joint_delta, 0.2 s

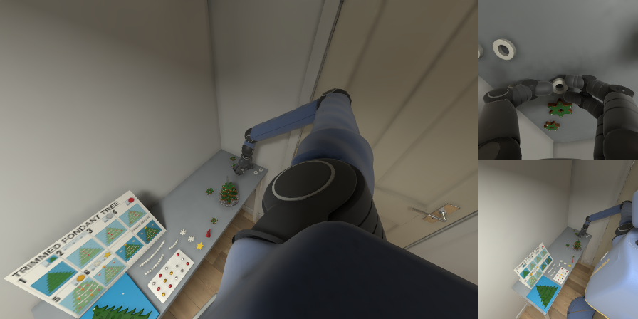R joints 52 85 -89 95 -43 -12 31, 547 -767 18, 19 -8 -98, 42 91 1, 17, tips 0 -20 158, 15 19 159, -15 20 160. Torso joints 898. Base. Head -55 43. Camera 102 -81 899, 42 -60 -68, -82 -57 0

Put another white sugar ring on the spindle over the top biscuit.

R514518520542462491508496t500502499i500498499m500498500 B500500500
